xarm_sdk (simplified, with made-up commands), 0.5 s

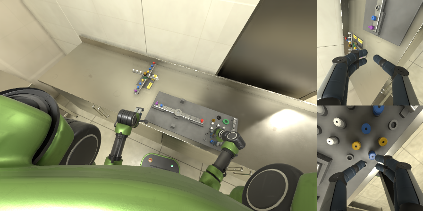R 371 -326 69, -6 -3 -100, -86 -51 7, 23, tips 0 -21 145, 12 20 146, -12 20 146. L 394 220 212, 77 0 -64, -64 0 -77, 13, tips 0 16 145, 12 -14 146, -12 -14 146. Base. Camera 94 16 941, 46 12 -88, 24 -97 0
right.set_servo_cartesian([371.0, -326.0, 69.2, 176.2, 0.2, -59.4])
right.set_gripper_position(157)
right.move_thumb(0.0, -20.8, 145.2)
right.move_index(11.5, 19.6, 146.2)
right.move_middle(-11.5, 19.5, 146.3)
left.set_servo_cartesian([393.5, 219.7, 212.3, -130.0, -0.1, -90.0])
left.set_gripper_position(89)
left.move_thumb(0.0, 15.8, 145.1)
left.move_index(11.5, -14.4, 146.5)
left.move_middle(-11.5, -14.4, 146.5)
base.move(0.0, 0.0, 0.0)

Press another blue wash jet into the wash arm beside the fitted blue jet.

right.set_servo_cartesian([367.6, -335.1, 61.9, 175.9, 0.0, -59.5])
right.set_gripper_position(155)
right.move_thumb(0.0, -20.5, 145.2)
right.move_index(11.5, 19.3, 147.0)
right.move_middle(-11.5, 19.3, 147.1)
left.set_servo_cartesian([393.5, 219.8, 212.3, -130.1, 0.0, -90.0])
left.set_gripper_position(90)
left.move_thumb(0.0, 16.1, 145.1)
left.move_index(11.5, -14.8, 146.6)
left.move_middle(-11.5, -14.8, 146.6)
base.move(0.1, 0.1, 0.0)
